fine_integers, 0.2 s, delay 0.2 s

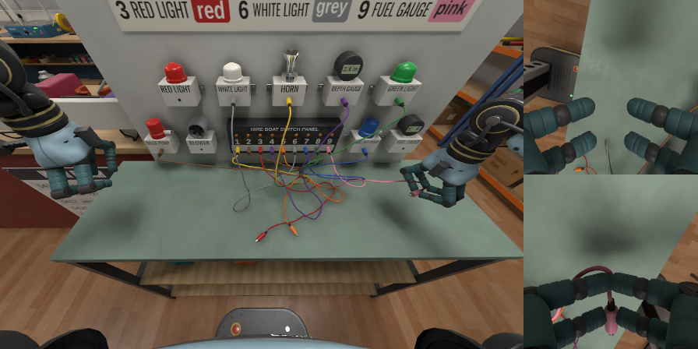R 399 -411 131, 0 0 -100, -93 -38 0, 0, tips 19 -6 108, 19 6 108, -19 11 108, -19 -11 108. L 363 327 221, 0 0 -100, 96 27 0, 25, tips 19 21 109, 19 -21 109, -19 -21 109, -19 21 109. Base. Head 0 48. Camera 131 0 503, 67 0 -74, 0 -100 0
39866,-41107,13087,26068,-17518,-78,0,1857,-604,10787,1857,613,10787,-1857,1127,10801,-1857,-1081,10830,36250,32660,22111,18995,25017,-19,2539,1857,2082,10901,1857,-2077,10924,-1857,-2083,10940,-1857,2060,10949,0,0,0,-10,8383

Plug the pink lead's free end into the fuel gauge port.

40667,-42351,13744,14530,-27826,-52,17,1857,88,10227,1857,-400,10000,-1857,-22,9986,-1857,42,9965,36236,32657,22108,18993,25015,-32,2565,1857,2157,10882,1857,-2071,10934,-1857,-2130,10940,-1857,2116,10948,-1,2,0,-25,8374
